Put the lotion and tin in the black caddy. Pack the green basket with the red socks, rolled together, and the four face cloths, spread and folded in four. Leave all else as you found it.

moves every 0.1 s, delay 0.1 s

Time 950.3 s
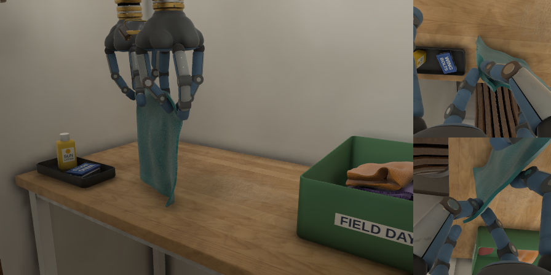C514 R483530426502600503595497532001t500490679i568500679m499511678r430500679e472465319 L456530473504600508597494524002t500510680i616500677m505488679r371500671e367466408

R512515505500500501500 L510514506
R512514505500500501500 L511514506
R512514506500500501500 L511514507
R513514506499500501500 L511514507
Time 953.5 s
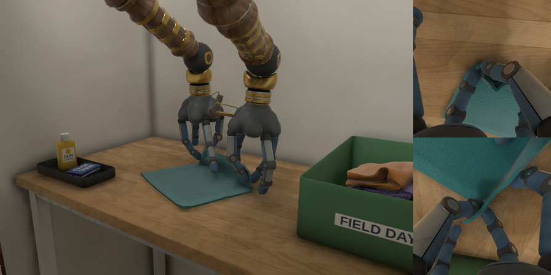C514 R525578450491600497594509532001t500490679i568500679m499511678r430500679e495462365 L496578498504600507597494524003t500510680i616500677m503488680r371500671e435446430

hold
R499499499
hold
hold
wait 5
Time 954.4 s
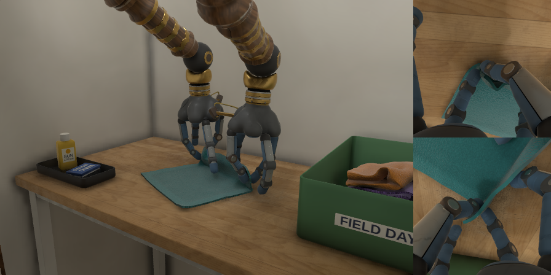C514 R525578450491600497594509532001t500490679i568500679m499511678r430500679e495462365 L496578498504600508597494524003t500510680i616500677m502488680r371500671e435446430

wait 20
R498496498 L497496498
R496492497501500499500 L495492498
R494488496501500498500 L492489497
R492485495501500498500 L491486496
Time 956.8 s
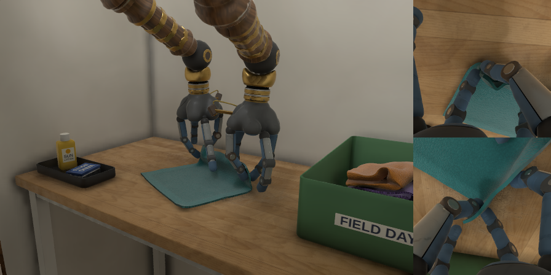C514 R524575450492600498594508533001t500490679i568500679m499511678r430500679e494463362 L495576498504600508597494524003t500510680i616500677m502487680r371500671e434448427

R490484494501500498500 L488484496
R489484494501500497500 L487484496
R487485493501500497500 L486486495
R485487491502500497500 L484488495500500500500
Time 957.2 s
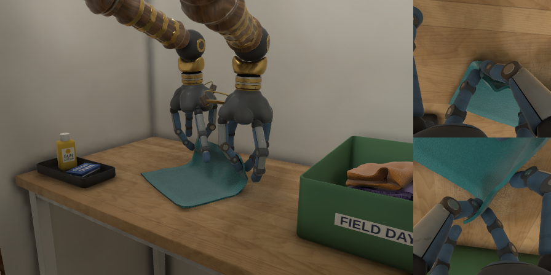C514 R520568447496600500594504533001t500490679i568500679m499511678r430500679e489465355 L491569496505600508597494524003t500510680i616500677m502487680r371500671e427454419

R484489490502500497500 L482490494
R482492490501500497500 L481492492501500499500
R482495489501500497500 L481495492
R482497489502500497500 L480498492500500499500
